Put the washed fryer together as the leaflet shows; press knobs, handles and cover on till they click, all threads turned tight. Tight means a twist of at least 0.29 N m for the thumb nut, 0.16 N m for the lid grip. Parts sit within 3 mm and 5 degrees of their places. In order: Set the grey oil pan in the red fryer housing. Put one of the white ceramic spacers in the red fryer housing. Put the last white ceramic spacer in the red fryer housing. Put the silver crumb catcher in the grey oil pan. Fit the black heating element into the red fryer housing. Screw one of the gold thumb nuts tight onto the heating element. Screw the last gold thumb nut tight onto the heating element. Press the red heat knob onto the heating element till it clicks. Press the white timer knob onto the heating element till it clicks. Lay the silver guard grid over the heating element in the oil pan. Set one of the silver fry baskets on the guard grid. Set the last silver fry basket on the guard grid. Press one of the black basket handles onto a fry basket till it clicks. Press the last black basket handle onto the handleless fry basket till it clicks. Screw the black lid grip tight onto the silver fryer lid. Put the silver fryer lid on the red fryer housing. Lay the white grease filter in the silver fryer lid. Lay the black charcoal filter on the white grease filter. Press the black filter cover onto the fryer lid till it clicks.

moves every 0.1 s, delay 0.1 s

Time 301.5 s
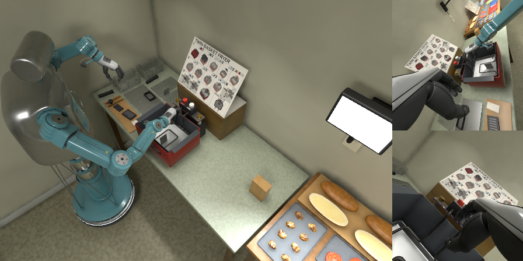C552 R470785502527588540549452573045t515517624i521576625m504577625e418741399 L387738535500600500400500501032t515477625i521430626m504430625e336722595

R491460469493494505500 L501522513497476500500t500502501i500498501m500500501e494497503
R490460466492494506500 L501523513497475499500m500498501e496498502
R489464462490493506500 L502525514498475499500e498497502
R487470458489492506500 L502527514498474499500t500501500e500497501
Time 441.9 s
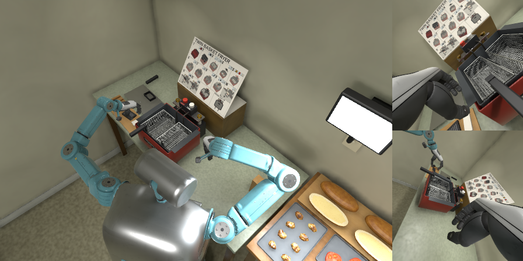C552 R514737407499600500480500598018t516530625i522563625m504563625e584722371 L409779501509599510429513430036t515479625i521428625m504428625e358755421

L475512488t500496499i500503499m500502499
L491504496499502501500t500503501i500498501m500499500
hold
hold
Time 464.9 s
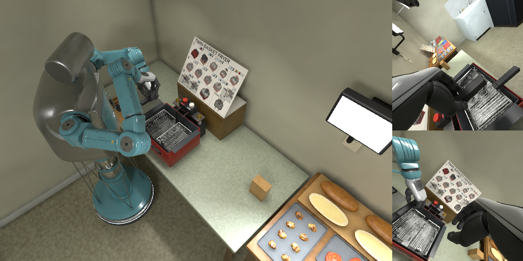C552 R449699465500600500577500564018t516530625i522563625m504563625e445691390 L439750508499600500432499573015t516469624i521439625m504439625e401737588

L508507449
L508512451t500480493
L508518453
L507525456499501500500
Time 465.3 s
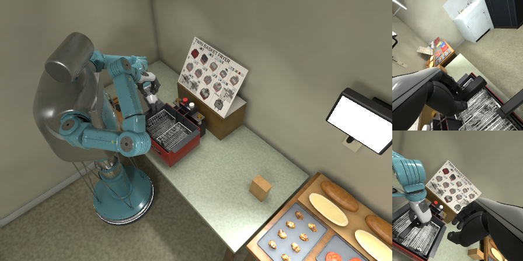C552 R449699465500600500577500564018t516530625i522563625m504563625e445691390 L443755487498600500432499574015t515469624i521439625m504439625e415740570

L506530459
L506533461
L507534461
L507534461
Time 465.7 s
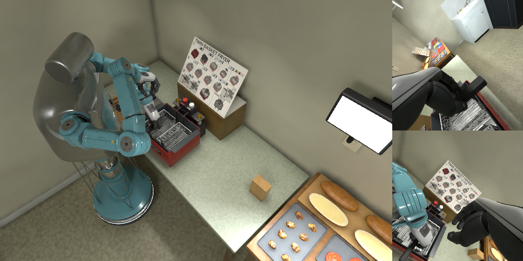C552 R449699465500600500577500564018t516530625i522563625m504563625e445691390 L445767469498600499433499574015t515469624i521439625m504439625e418746556

L506533464
L504523476
hold
hold
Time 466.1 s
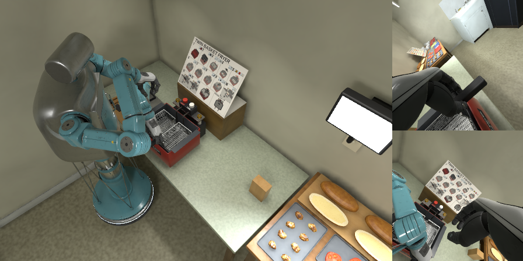C552 R449699465500600501577500564018t516530625i522563625m504563625e445691390 L447778457498600499433499574015t515469624i521439625m504439625e418751544

L500500501
hold
L501500499499500501500
L502500500497499501500
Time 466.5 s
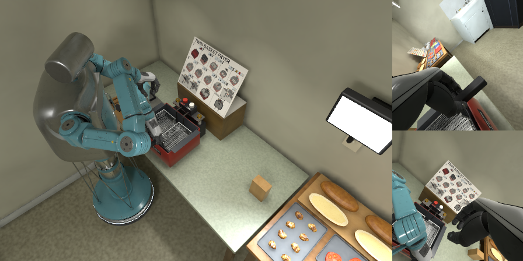C552 R449699465500600501577500564018t516530625i522563625m504563625e445691390 L447779457498600499433500574015t515469624i521439625m504439625e418751544

L502503500497499501500
L501508500
L501510500
L500511500
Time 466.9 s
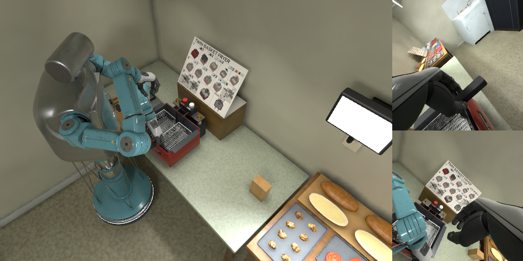C552 R449699465500600501577500564018t516530625i522563625m504563625e445691390 L448781456497600496432501574015t515469624i521439625m504439625e416753544

L500511500
L500510500
L500507500
hold
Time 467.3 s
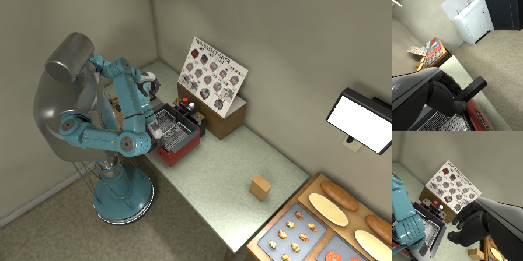C552 R449699465500600501577500564018t516530625i522563625m504563625e445691390 L448785456497600496432501574015t515469624i521439625m504439625e415754545

hold
Lt501482494i499510496
Lt500492498i500504499m500503499
Lt500501500i500499500m500499500
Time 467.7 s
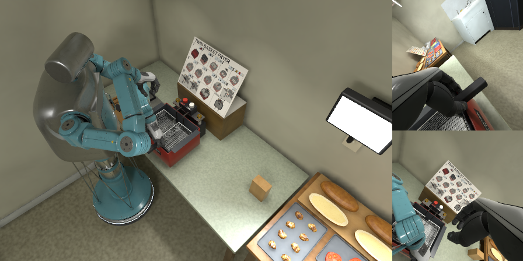C552 R449699465500600501577500564018t516530625i522563625m504563625e445691390 L448785456497600496432501574016t515470624i521439625m504439625e415755545

Lt500501500
Lt500501500i500498500m500498500
Lt500502500i500498500m500498500
Lt500504500i500496500m500495500
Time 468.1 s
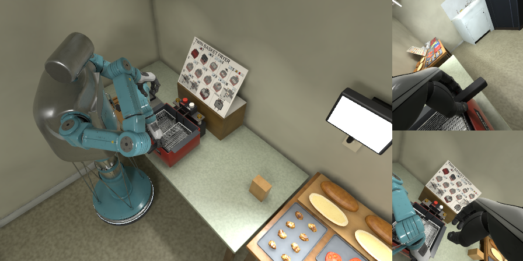C552 R449699465500600501577500564018t516530625i522563625m504563625e445691390 L448785456497600496432501574020t515472624i521436625m504437625e415755545

Lt500509500i500491500m500490500
Lt500507500
hold
hold
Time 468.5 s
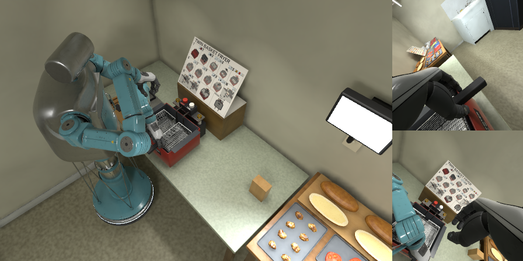C552 R449699465500600501577500564018t516530625i522563625m504563625e445691390 L448785456497600496432501574036t515479624i521428625m504428625e415755545

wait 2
L500497500
L500494500
L500483500
L500473500
